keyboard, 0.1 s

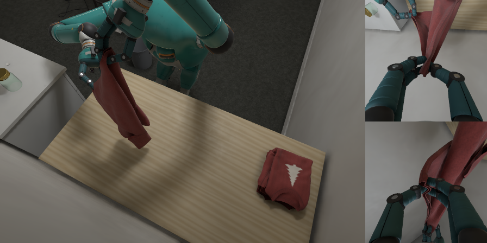R -297 603 436, 23 14 -96, 87 41 27, 0, tips 0 -6 142, 12 7 145, -12 8 145. L -186 409 382, -57 74 -36, 75 29 -60, 0, tips 0 6 143, 12 -7 145, -12 -6 145. Base. Camera 950, 1 90 44, 100 -1 0

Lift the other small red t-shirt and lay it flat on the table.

R> a3 r2 w4 i1 q1 j1 L> d1 f1 w2 k2 e3 l1
